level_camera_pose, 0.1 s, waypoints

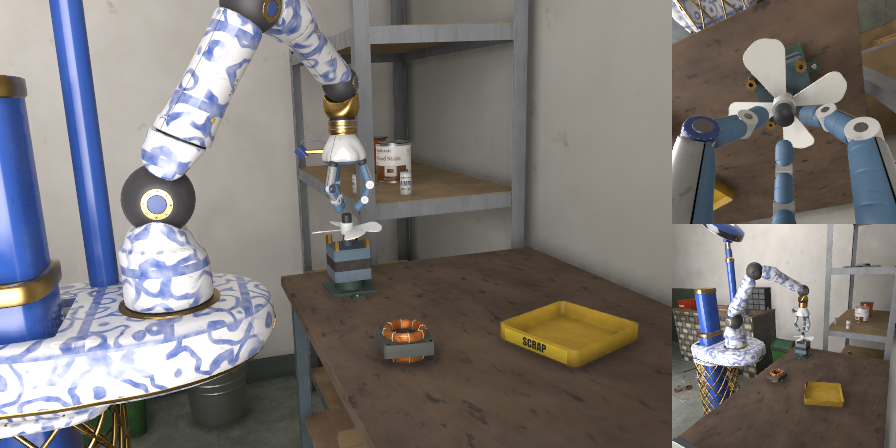R 10 231 1247, 0 100 -1, 59 1 81, 33, tips 0 -25 147, 22 12 147, -21 12 146. Base. Camera 420, -1 21 98, 100 5 0
R502558562500600499559501581033t500500500i500500500m500500500 B500500500

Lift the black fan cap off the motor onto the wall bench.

R502562562500600499558500581034i500500499
